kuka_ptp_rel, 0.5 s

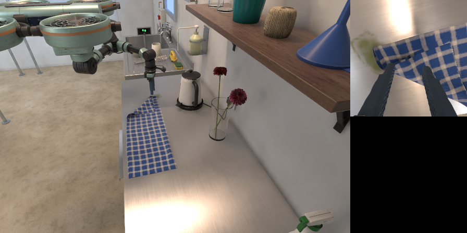R joints -67 92 90 119 88 89 -33, 415 48 103, 0 1 -100, -32 -95 -1, 42. Torso joints 618. Camera 310 -1120 784, 17 77 -61, 98 -22 -1

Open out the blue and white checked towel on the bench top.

PTP_REL {A1 6.46, A2 0.00, A3 -2.55, A4 0.55, A5 -1.33, A6 2.43, A7 2.95}
GRIP(44.6)
SET_torso({t1 3.1})
